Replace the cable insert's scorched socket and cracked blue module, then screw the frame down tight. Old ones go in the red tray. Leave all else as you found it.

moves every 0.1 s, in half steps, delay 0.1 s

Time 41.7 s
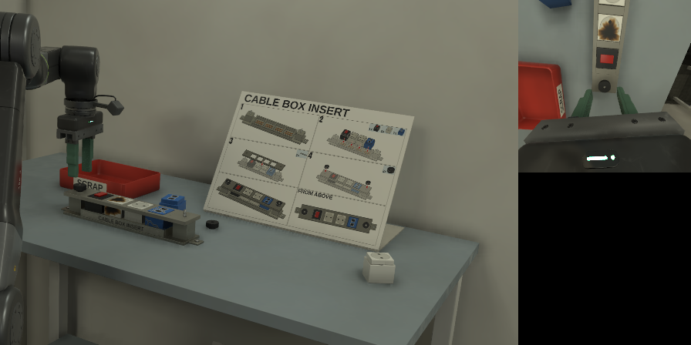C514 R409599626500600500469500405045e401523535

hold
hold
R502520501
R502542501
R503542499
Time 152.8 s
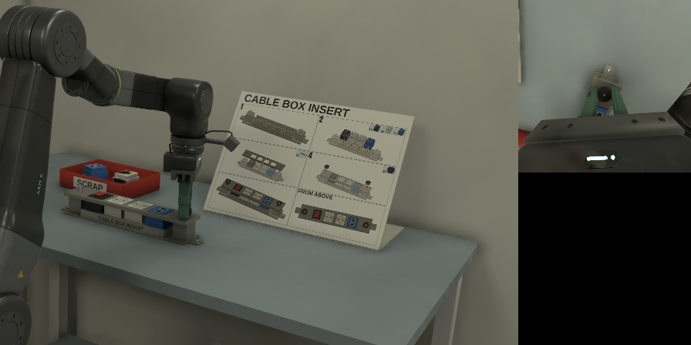C514 R470607595500600500486500401024e419520523

R501498498500616500500
R501498498500614500500
R501498498500614500500
R501498498500616500500
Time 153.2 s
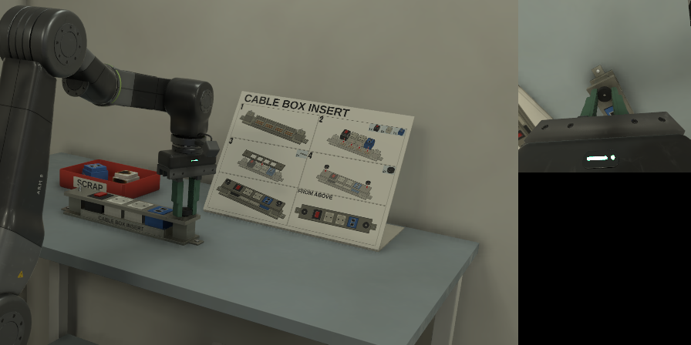C514 R470607595500600500423500436024e419520523

R501498498500608500511
R501498498500568500500
hold
R499498497500504500500
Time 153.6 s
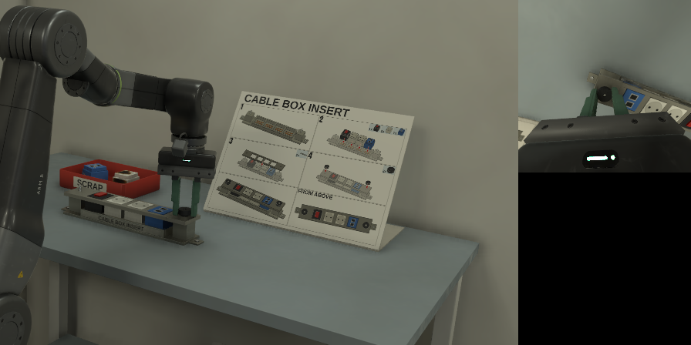C514 R470607595500600500400500504034e419520523

R499500497
hold
hold
R499498497500452500500
R499498497501406498500
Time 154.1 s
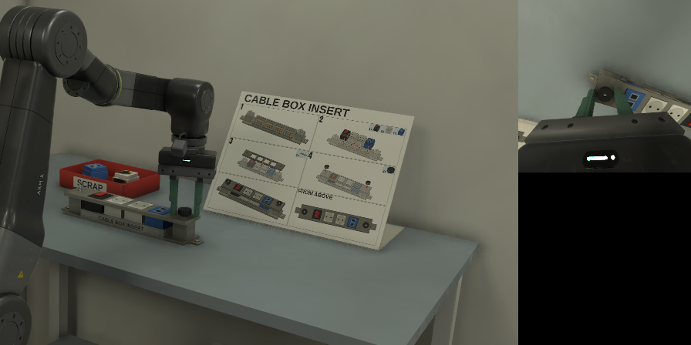C514 R470608595500600500400500504035e419520523

R498498499501388498500
R497498498500386500500
R499500497500384500500
R499500497500384500500
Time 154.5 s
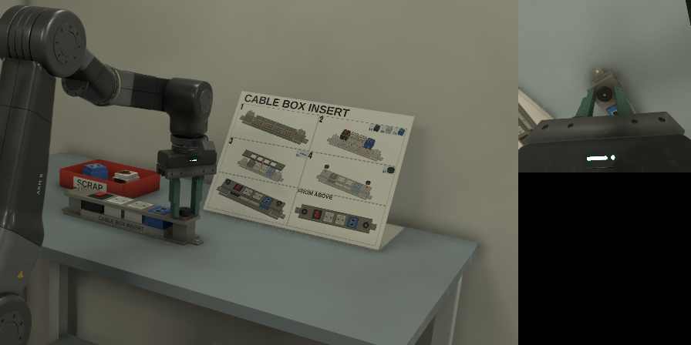C514 R470607595500600500424500435035e419520523

R499498497500386500500
R499498497500386500500
R500498496500386500500
R499498497500384500500
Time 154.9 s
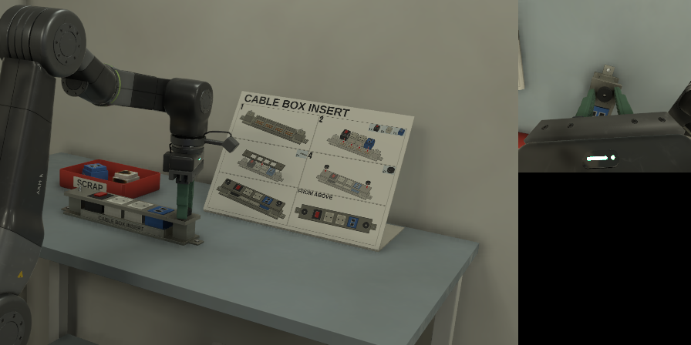C514 R470608595500600500499500400035e419520523

R499498497500384500500
R501498498500386500500
R501498498500386500500
R501500498501386498500
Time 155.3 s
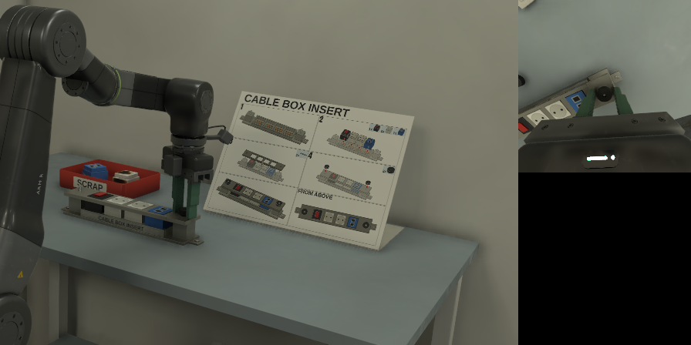C514 R470607595500600500574500433035e419520523

R499500497501386498500
R499498497498384499500
R501498498498384499500
R501498498500386500500
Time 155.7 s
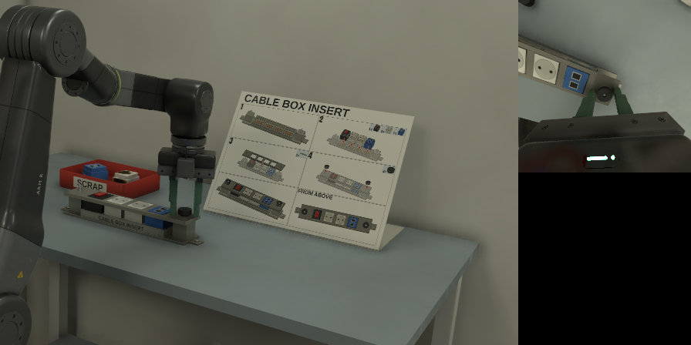C514 R470607595500600500599500511035e419520523

R501498498500386500500
R501498498500384500500
R500500500500384500500
R498500499500386500500
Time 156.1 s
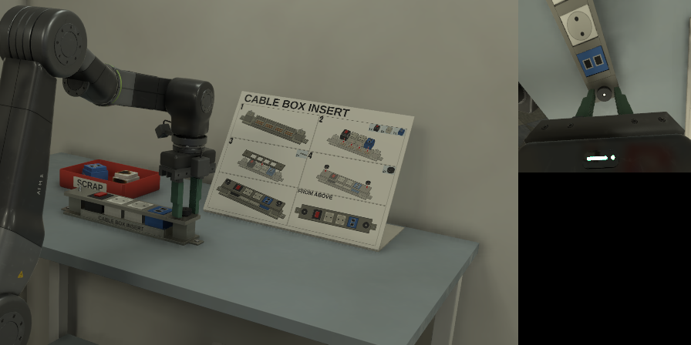C514 R470607595500600500557500582035e419520523

R498498499501386498500
R499498497502386501500
R499498497500386500500
R500500500500392500465
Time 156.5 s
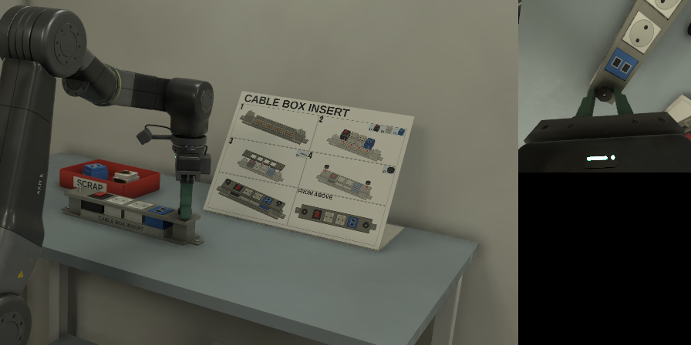C514 R470607595500600500477500597035e419520523

R498498499500432500500
R499498497500474500500
hold
hold
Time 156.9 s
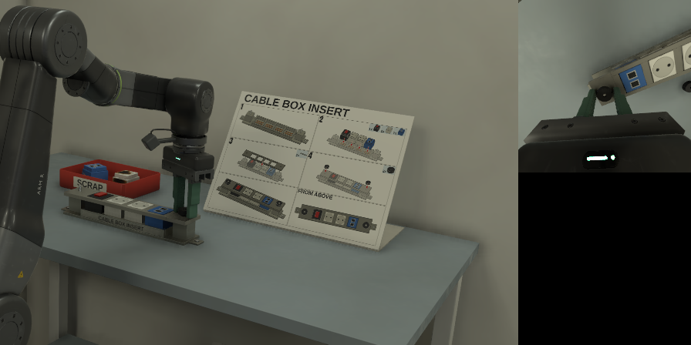C514 R470607595500600500432500574033e419520523

hold
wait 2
R499500497500508500500
R501500498500548500500
R501500498502590501500
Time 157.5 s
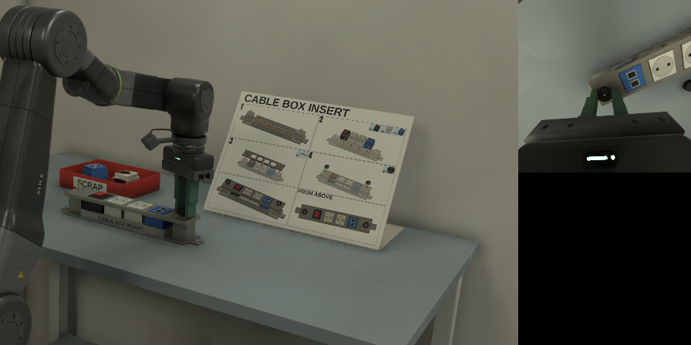C514 R470607595500600500433500574024e419520523

R501500498500610500500
R499500497500614500500
R499500497500616500500
R499500497500616500500
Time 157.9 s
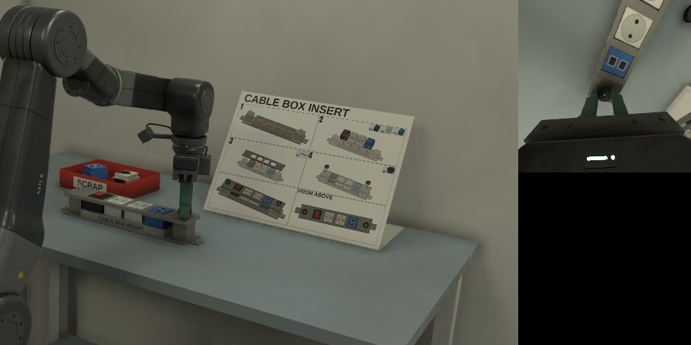C514 R470607595500600500511500599024e419520523

R499500497500614500500
R499500497500614500500
R499500497500614500500
R499500497500616500500
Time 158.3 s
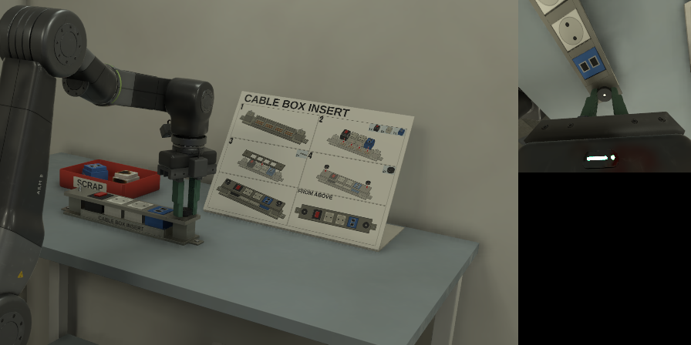C514 R470607595500600500582500558024e419520523

R499500497500616500500
R499500497500614500500
R499500497500614500500
R499500497500616500500
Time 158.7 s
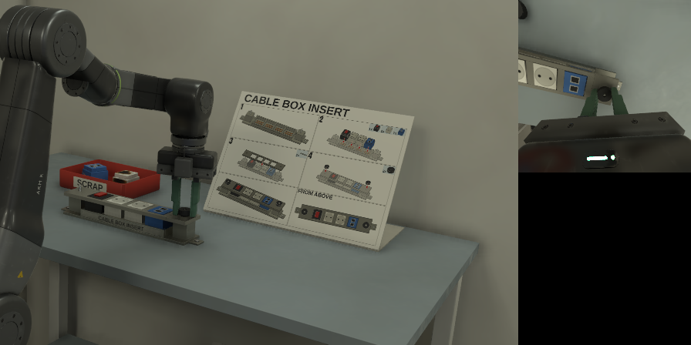C514 R470607595500600500597500477024e419520523

R499500497500616500500
R499500497500614500500
R499500497500614500500
R501500498500616500500
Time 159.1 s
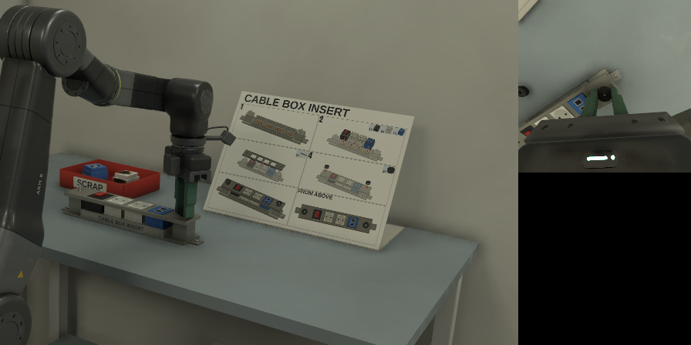C514 R470607595500600500548500412024e419520523

R501500498500616500500
R501500498500614500500
R501500498500614500500
R501500498500616500500
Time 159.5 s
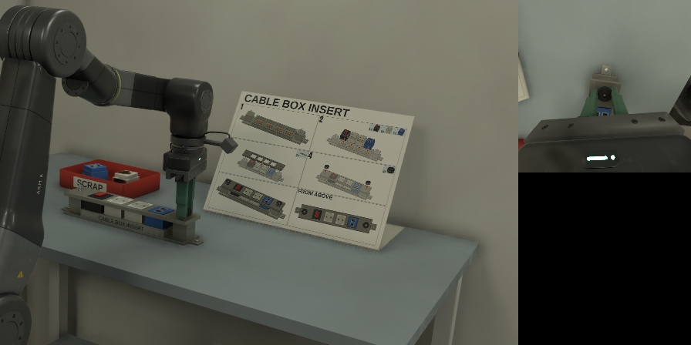C514 R470608595500600500466500406024e419520523

R501500498500616500500
R501500498500614500500
R501500498500614500500
R501500498500608500511
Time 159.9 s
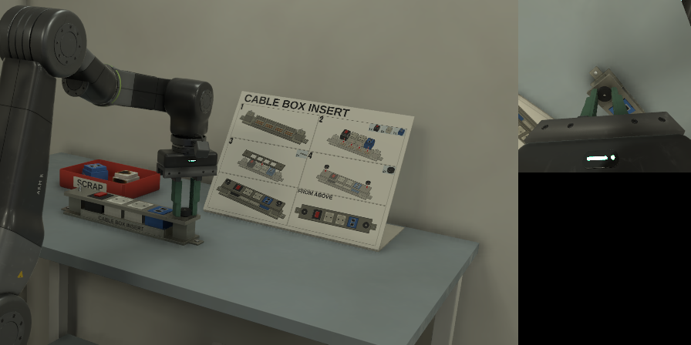C514 R470608595500600500407500463024e419520523

R501500498500568500500
R499500497500526500500
hold
hold
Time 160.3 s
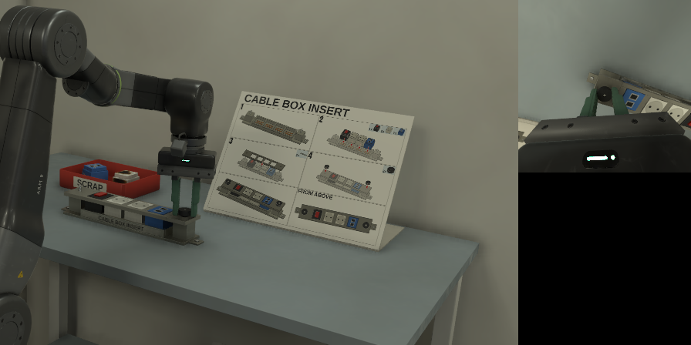C514 R470608595500600500400500504034e419520523

hold
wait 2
R501498498500452500500
R499498497500406500500
R499500497500386500500
